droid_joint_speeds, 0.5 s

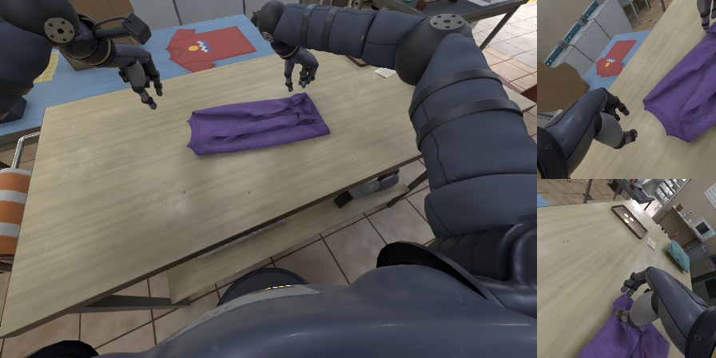R joints 97 26 -102 67 65 -98 111, 671 -260 909, 0 0 -100, 33 -94 0, 31, tips 15 24 124, 24 70 125, 7 70 125, -10 40 66, -21 39 59. L joints 82 39 -62 104 63 -87 43, 579 131 1002, 0 0 -100, -96 27 0, 18, tips 15 -24 125, 15 -70 126, 7 -44 75, -10 -40 66, -22 -39 60. Torso joints 599. Base. Head -15 58. Camera 117 -18 1295, 51 -14 -85, -26 -97 0

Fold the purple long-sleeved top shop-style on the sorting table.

[-0.04, -0.11, 0.03, -0.20, 0.04, -0.11, 0.14, 0.68, 0.000, 0.000, 0.000, 0.000, 0.000, 0.000, 0.000, 0.000, 0.000, 0.000, 0.000, 0.000, 0.000, 0.000, 0.000, 0.00, 0.00, 0.00, 0.00, 0.00, 0.00, 0.00, 0.81, 0.000, 0.000, 0.000, 0.000, 0.000, 0.000, 0.000, 0.000, 0.000, 0.000, 0.000, 0.000, 0.000, 0.000, 0.000, 0.000, 0.000, 0.000, 0.000, 0.00, 0.00]
